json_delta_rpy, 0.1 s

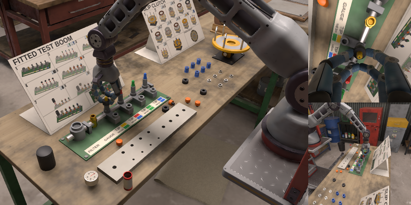R 857 120 895, -1 0 -100, 92 40 -1, 22, tips 18 -18 146, 18 19 147, -18 4 141, -18 -5 141. Base. Camera 162 734 1576, 48 -63 -61, -78 -63 3

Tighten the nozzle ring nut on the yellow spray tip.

{"arm": {"position": {"x": -3.3, "y": -0.8, "z": -0.1}, "rotation": {"roll": -0.3, "pitch": -0.1, "yaw": -11.1}, "grip": 0.06}}
